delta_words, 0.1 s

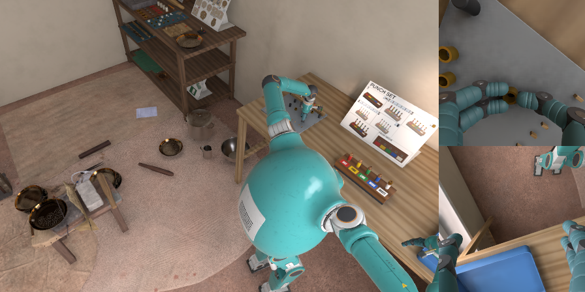R 719 1068 397, 0 100 0, -32 0 95, 126, tips 0 -75 146, 12 74 147, -12 74 147. L 525 1296 1373, 3 99 10, -33 11 -94, 8, tips 0 14 129, 12 -12 130, -12 -11 130. Base. Camera 1306, 0 75 66, 100 0 0

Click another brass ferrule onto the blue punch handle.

L up 6 close 8t500493496i500506497m500505497
